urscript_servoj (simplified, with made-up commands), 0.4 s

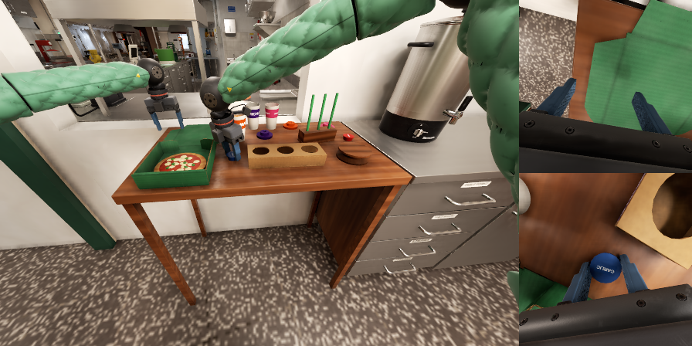R joints 130 8 -121 103 -62 66 -61, 684 126 17, 13 -11 -99, -64 -77 0, 44. L joints 111 53 -105 85 -76 91 -142, 864 428 44, 1 -4 -100, 14 -99 4, 86. Torso joints 460. Base. Head 2 36. Camera 150 8 334, 80 3 -60, 4 -100 0
right: servoj([2.2670, 0.1357, -2.1205, 1.8029, -1.0877, 1.1587, -1.0653])
right: rq_move(153)
left: servoj([1.9397, 0.9260, -1.8368, 1.4803, -1.3290, 1.5885, -2.4700])
left: rq_move(55)
set_torso([0.460])
set_base([0.000, 0.000, 0.0000])
set_head([0.0417, 0.6281])

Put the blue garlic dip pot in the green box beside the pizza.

right: servoj([2.2717, 0.1389, -2.1138, 1.7990, -1.0810, 1.1699, -1.0710])
right: rq_move(167)
